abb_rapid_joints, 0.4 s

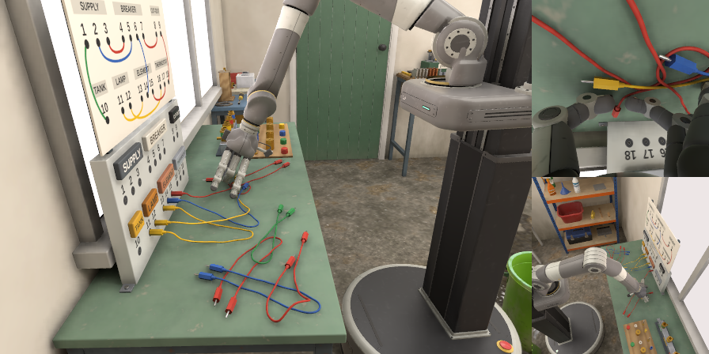R joints 25 55 13 104 -30 -5 -75, 695 -113 9, 47 6 -88, 2 100 8, 13, tips 0 -20 157, 30 119 162, 0 17 159, -30 117 164. Torso joints 819. Camera 622 925 479, -5 -91 -41, -100 7 -4
MoveAbsJ [25.4,54.9,13.2,103.9,-29.8,-4.6,-75.3], vmax, fine, tool0;
g_MoveTo 13.0;
Set_thumb [0.0,-19.8,157.2];
Set_index [30.3,118.6,162.3];
Set_middle [0.0,16.5,159.4];
Set_ring [-30.3,116.9,163.6];
Set_torso [819.2];

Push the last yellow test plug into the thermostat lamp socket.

MoveAbsJ [23.5,54.7,11.4,104.1,-28.9,-5.5,-75.1], vmax, fine, tool0;
g_MoveTo 22.4;
Set_thumb [0.0,-24.4,157.7];
Set_index [30.3,126.8,154.7];
Set_middle [0.0,22.2,160.1];
Set_ring [-30.3,124.1,157.8];
